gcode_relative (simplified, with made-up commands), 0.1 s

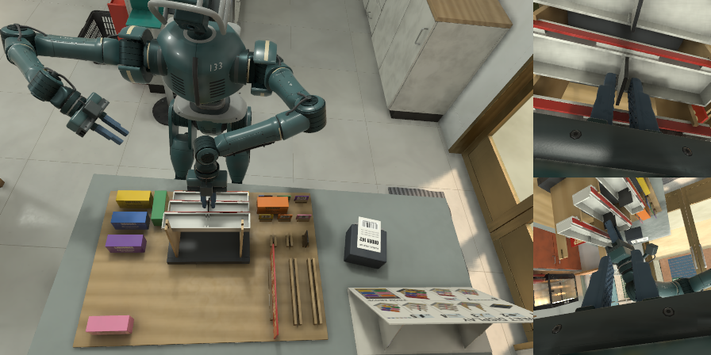R 395 -167 324, 17 77 -62, -98 22 0, 22. L 495 83 161, 25 2 -97, -8 100 0, 16. Base. Camera 982 207 1086, -54 4 -84, -6 99 9

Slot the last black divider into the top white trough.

T2 G91 G1 X0.1 Y2.1 Z15.8
